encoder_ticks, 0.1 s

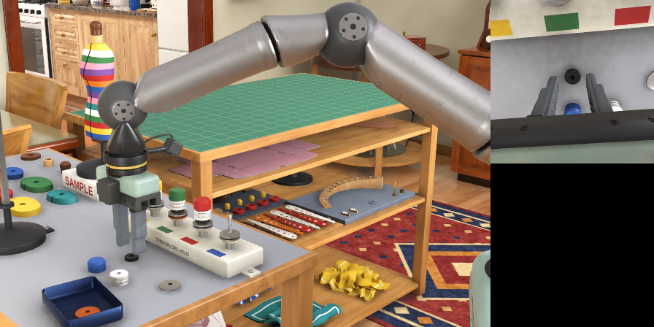R joints 1 51 28 65 -24 68 -33, 674 160 30, 0 0 -100, -87 50 0, 35. Torso joints 392. Base. Camera 207 1084 465, 27 -92 -29, -96 -28 0
2055,2633,2372,2793,1780,2827,1672,35,392,0,0,2048

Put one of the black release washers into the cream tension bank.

2054,2643,2367,2803,1777,2808,1675,35,392,0,0,2048
